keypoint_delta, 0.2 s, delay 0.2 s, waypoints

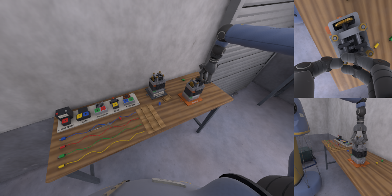R 457 572 699, 0 100 0, 1 0 100, 0, tips 0 -11 157, 15 5 158, -15 6 159. Base. Head -4 47. Camera 780, 0 74 67, 100 0 0

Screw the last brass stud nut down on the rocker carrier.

R498500502492501498510501503t500503498i500500500m500499500 B500501500 E501500
